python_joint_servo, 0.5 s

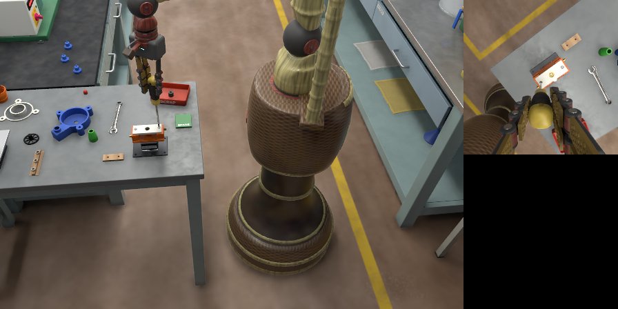R joints -31 -1 29 92 1 59 141, 482 270 1121, 1 2 -100, 94 -35 1, 31. Torso joints 236. Base. Camera 140 1290 1974, 6 -67 -74, -99 -11 2
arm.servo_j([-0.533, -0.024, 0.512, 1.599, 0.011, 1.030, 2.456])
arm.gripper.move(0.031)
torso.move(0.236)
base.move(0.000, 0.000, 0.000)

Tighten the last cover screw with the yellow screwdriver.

arm.servo_j([-0.533, -0.045, 0.552, 1.587, 0.012, 1.015, 2.552])
arm.gripper.move(0.000)
